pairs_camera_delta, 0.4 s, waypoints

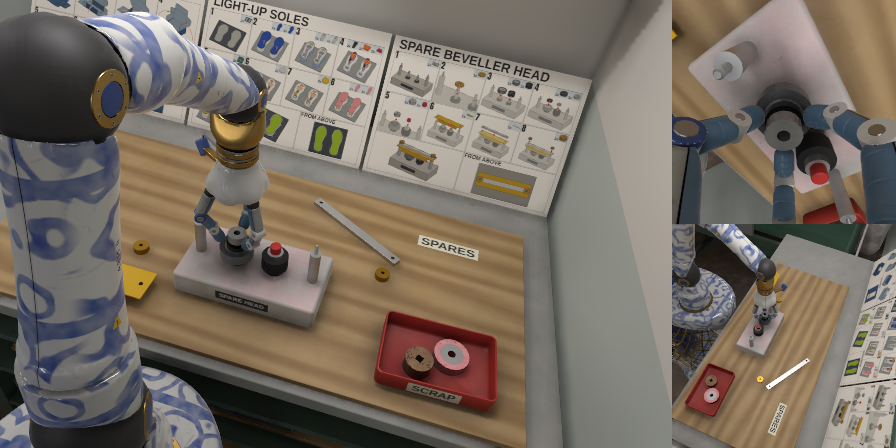R -159 14 849, -13 73 68, 96 -6 26, 36, tips 0 -26 146, 23 13 146, -22 13 146. Base. Camera 721, 13 -73 -67

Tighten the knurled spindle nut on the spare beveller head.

position x=+0 y=-1 z=-1 rotation rx=+7.0 ry=-40.2 rz=-37.5 grip=+1 thumb thumb_x=+0 thumb_y=+0 thumb_z=+0 index index_x=+1 index_y=+0 index_z=+0 middle middle_x=+0 middle_y=+0 middle_z=+0 | base forward=+0 left=+0 turn_left=+0.0
